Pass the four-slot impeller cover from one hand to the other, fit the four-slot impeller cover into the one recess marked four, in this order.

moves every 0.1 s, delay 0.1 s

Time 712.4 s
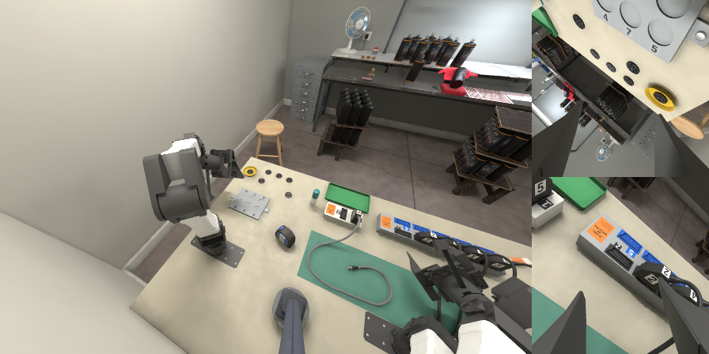C547 R619632301525558578581443516075 L473633375573556540432552551075

hold
R498493501499503500500 L498502503501497504500
R494482503499506501500 L494504508502493509500
R488474507500504499500 L491505515504488514500
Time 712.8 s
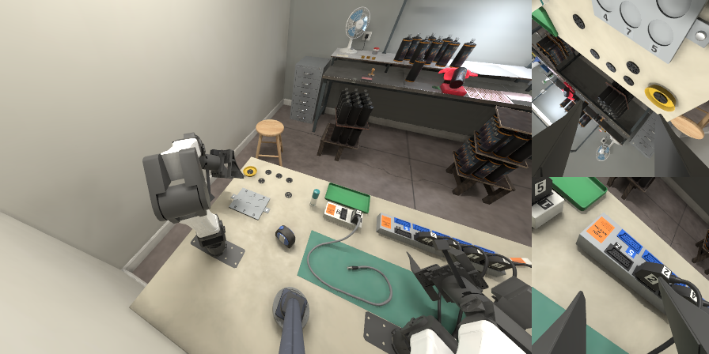C547 R618631302525557578580442516075 L472633376572557541431552550075

R483469512503497498500 L490505522506485518468
R484472513505492496500 L491507533506483520500
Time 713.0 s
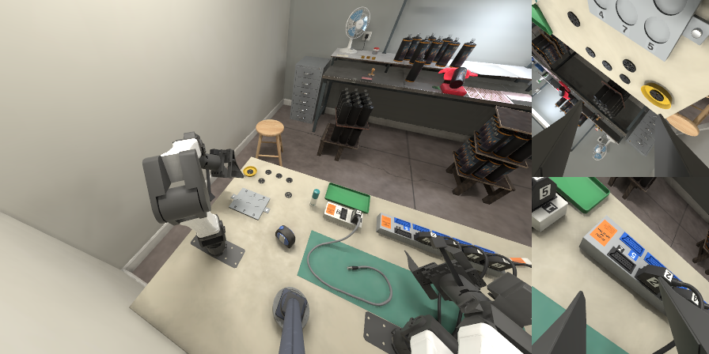C547 R615628303524557579579442517075 L472633377568559544427548549064

R485480512505489496500 L493510546506480521500
R485483511506487495500 L497511557507478522500
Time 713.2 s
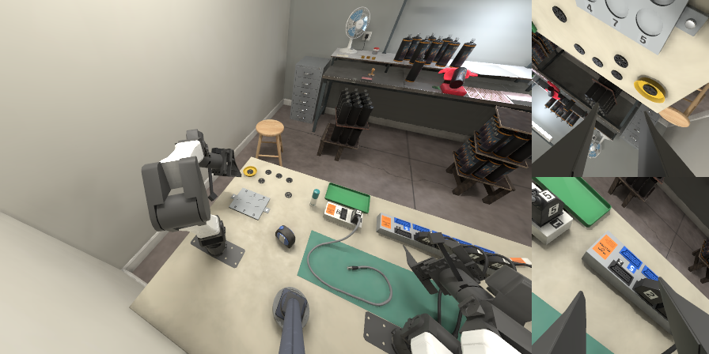C547 R613624305522555581578440519075 L472634380560564548421540546043

R484480513507485493500 L501509564508478522500
R481475515510483490500 L505511566509478522500
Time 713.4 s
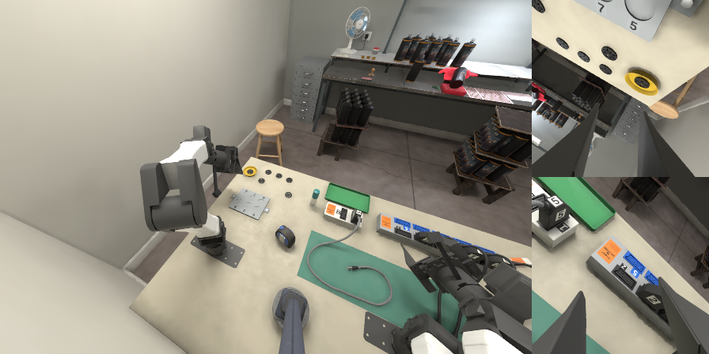C547 R611624306519555582577440522075 L474635386551568553415531543043

R477471518512481489500 L507511565509478522500
R474469520513479488500 L509509561511480521500
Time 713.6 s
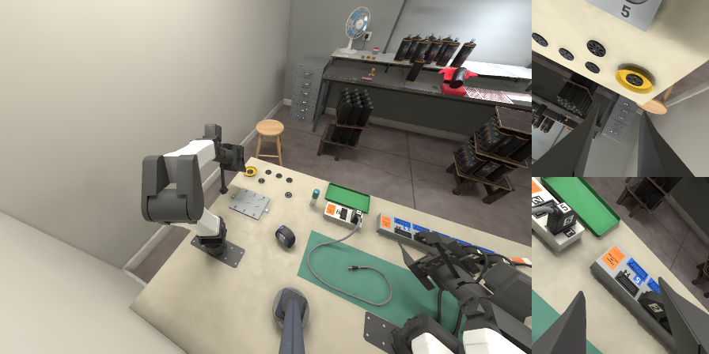C547 R608623307514552584574438526075 L476640392541573555410522537043

R472469522513478487500 L510510553510483519500
R472469523513479487500 L508515537507487516500
